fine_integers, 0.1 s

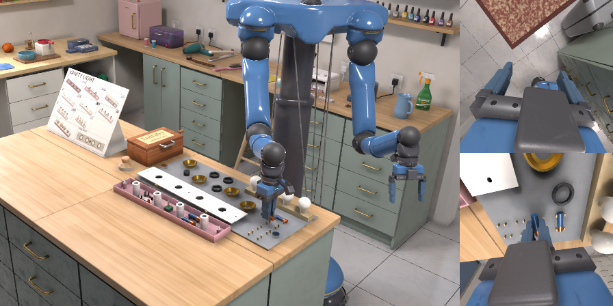R 641 -203 50, 0 0 -100, -70 72 0, 13. L 546 304 59, 25 5 -97, 1 -100 -5, 94. Base. Camera 2180 -465 999, -90 7 -43, 6 100 4
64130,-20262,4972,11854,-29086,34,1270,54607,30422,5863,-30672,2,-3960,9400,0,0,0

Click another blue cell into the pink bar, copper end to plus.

62483,-24776,6397,12094,-29459,356,0,54591,30356,5899,-30664,3,-3963,9400,0,-1,-1
